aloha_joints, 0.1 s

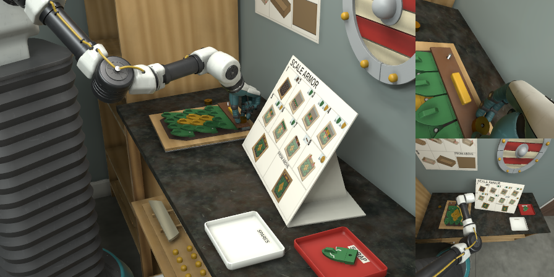R joints 7 47 83 57 -56 -17, 463 -507 49, 0 0 -100, 99 15 0, 21, tips 16 28 125, 24 63 126, 7 65 125, -10 41 66, -21 39 59. Torso joints 456. Base. Camera -675 -1574 748, 61 66 -44, 72 -69 -4
[0.114, 0.822, 1.445, 0.988, -0.970, -0.291, 0.21, 0.016, 0.028, 0.125, 0.024, 0.063, 0.126, 0.007, 0.065, 0.125, -0.010, 0.041, 0.066, -0.021, 0.039, 0.059, 0.456, 0.000, 0.000, 0.000]

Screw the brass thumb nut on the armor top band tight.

[0.099, 0.813, 1.467, 0.914, -0.956, -0.177, 0.06, 0.016, 0.036, 0.123, 0.023, 0.060, 0.125, 0.007, 0.061, 0.124, -0.010, 0.041, 0.063, -0.021, 0.039, 0.056, 0.456, 0.000, 0.000, 0.000]
